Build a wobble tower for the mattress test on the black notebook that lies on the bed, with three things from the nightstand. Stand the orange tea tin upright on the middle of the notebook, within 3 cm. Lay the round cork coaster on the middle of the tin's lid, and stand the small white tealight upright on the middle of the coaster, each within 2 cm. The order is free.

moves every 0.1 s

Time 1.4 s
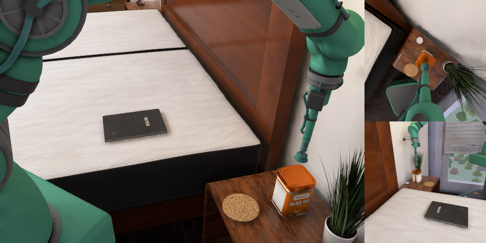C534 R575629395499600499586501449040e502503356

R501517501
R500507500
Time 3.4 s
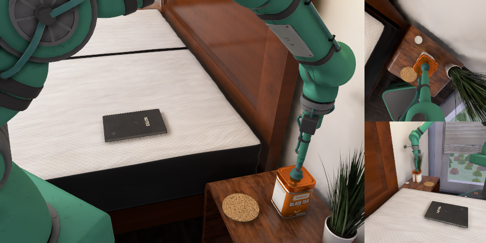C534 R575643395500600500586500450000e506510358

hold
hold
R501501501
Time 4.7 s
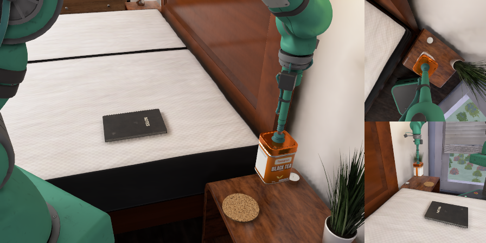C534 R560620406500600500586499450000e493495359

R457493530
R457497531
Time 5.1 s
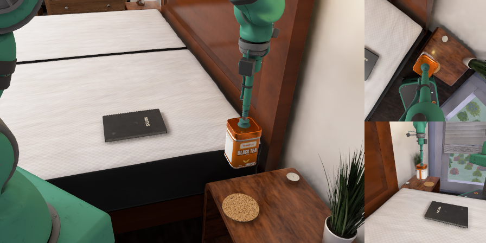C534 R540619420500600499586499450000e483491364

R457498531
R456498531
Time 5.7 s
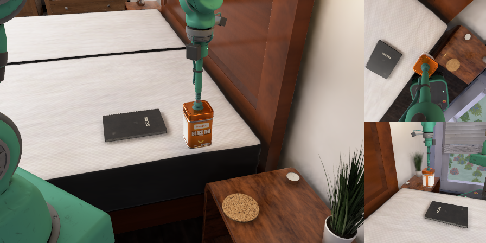C534 R510618441500600499586499450000e469489372

R456498531
R457498531
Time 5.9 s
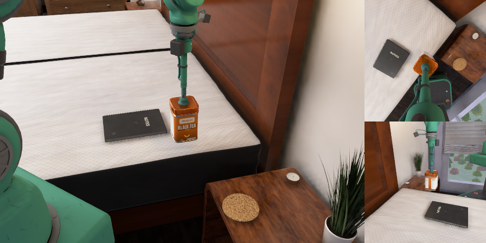C534 R500618447500600499586499450000e464489375

R457498531
R457498531
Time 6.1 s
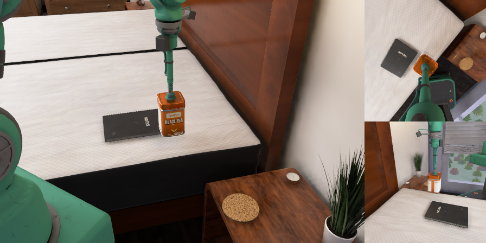C534 R491618454500600499586499450000e460490379

R457498531
R457499532
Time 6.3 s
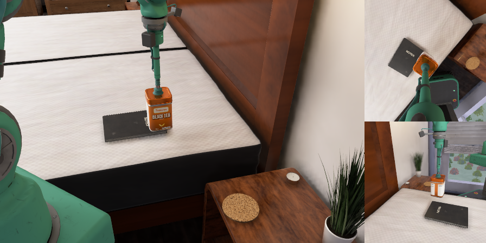C534 R481617461500600499586499450000e456491382

R457501531
R458505530
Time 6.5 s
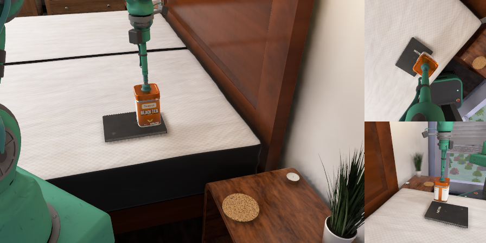C534 R471618468500600499586499450000e452494386

R463512527
R470518522
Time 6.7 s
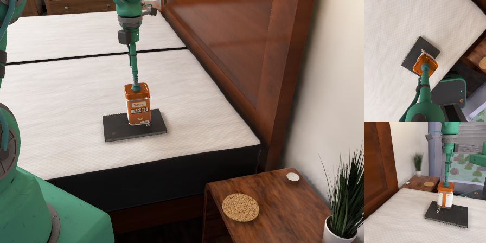C534 R463622474500600499586499450000e448497391

R481520514
R491517507
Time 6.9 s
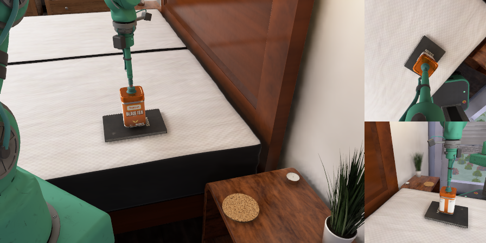C534 R459626476500600499586500450000e446501394

R497512502
R499507501
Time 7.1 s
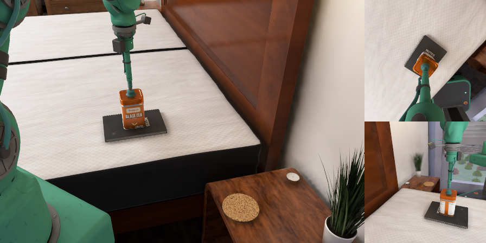C534 R459628477500600500586500449000e446503395

R500504500
hold
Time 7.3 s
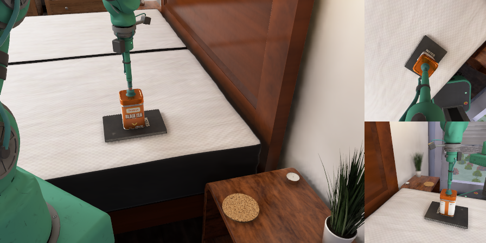C534 R459628477500600500586500449000e446503395

hold
R500504499500500500530
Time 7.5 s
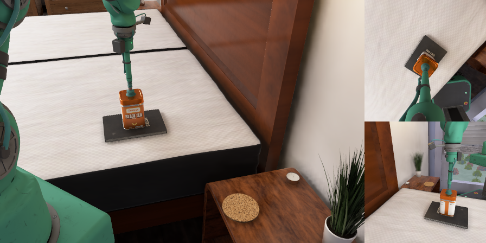C534 R459628477500600500586500449000e446503395

hold
hold
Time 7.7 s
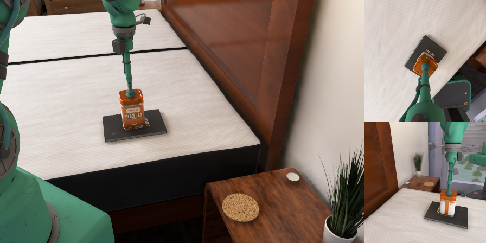C534 R459629477500600500586500449040e446503395

hold
hold
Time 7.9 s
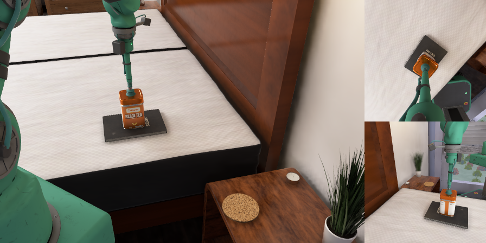C534 R459629477500600500586500449040e446503395

hold
R501497498
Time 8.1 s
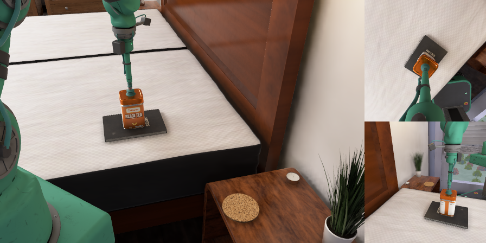C534 R459629477500600500586500449040e446503395

R502491497
R509485491
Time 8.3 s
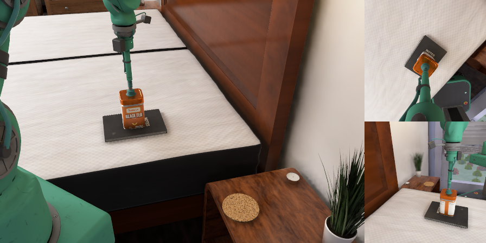C534 R460627476500600500586500450040e446502395

R519482480
R528486471
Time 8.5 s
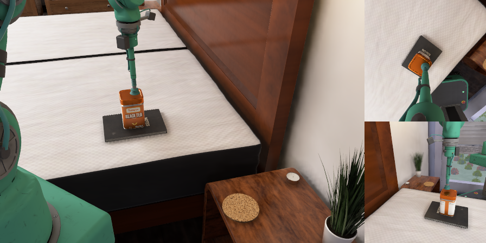C534 R465623471500600500586500449040e448498391

R534496465
R537505462
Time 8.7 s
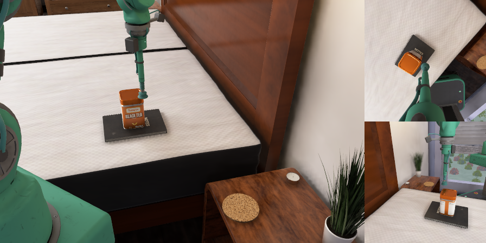C534 R473623463500600501586501450040e451494386

R538509462
R537511462
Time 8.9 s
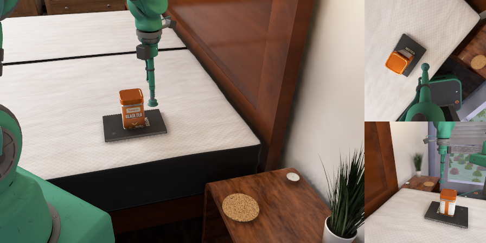C534 R481626455499600501586501450040e455492382

R536512463
R537512463
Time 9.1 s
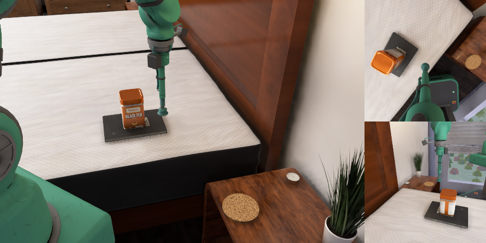C534 R489629447499600500586501450040e459491379

R537511462
R536511462
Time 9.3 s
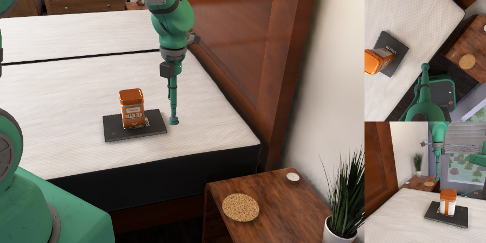C534 R497631438499600500586501450040e463491375

R536512463
R537512463
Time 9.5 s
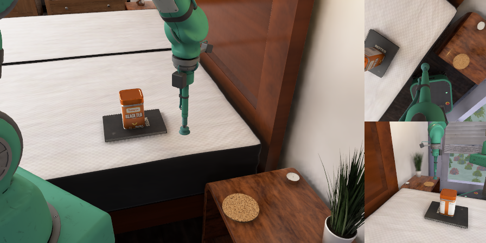C534 R506635430499600500586501450040e467491372

R537511463
R536511463
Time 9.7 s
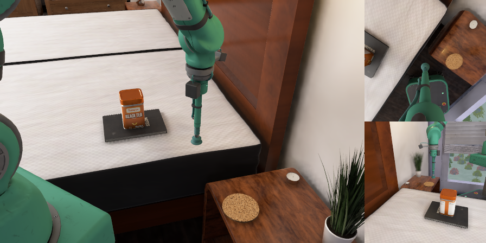C534 R514637422499600500586501450040e472491369

R536512463
R536513463
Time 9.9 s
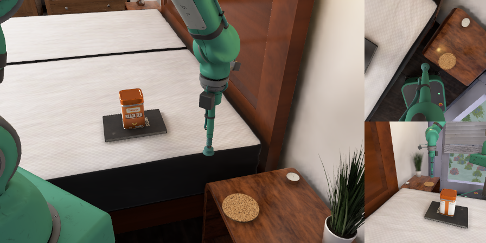C534 R522640414499600500586501449040e477493366

R536513463
R535517464
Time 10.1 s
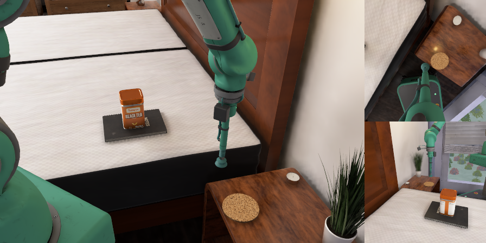C534 R530643405499600500586501450040e482494363

R534522466
R528527472
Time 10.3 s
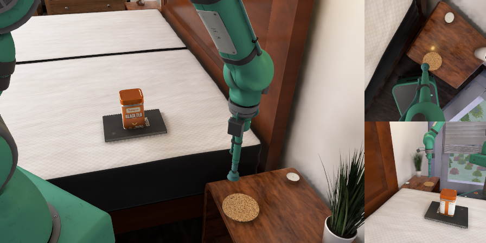C534 R538649398499600500586501449040e487498361

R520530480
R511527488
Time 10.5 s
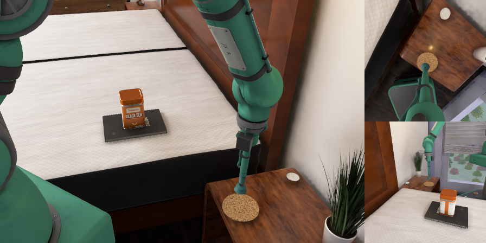C534 R541656394499600500586501450040e493502361

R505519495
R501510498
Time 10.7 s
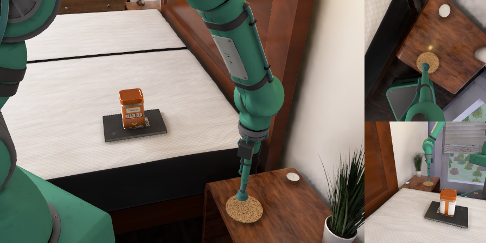C534 R542660394499600500586501450040e495506361

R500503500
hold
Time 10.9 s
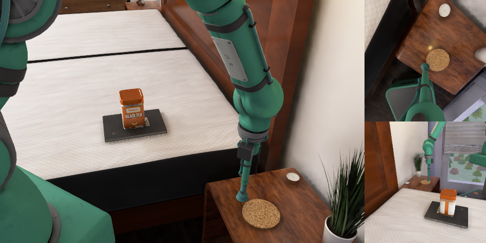C534 R542660394500600500586500450040e495506361

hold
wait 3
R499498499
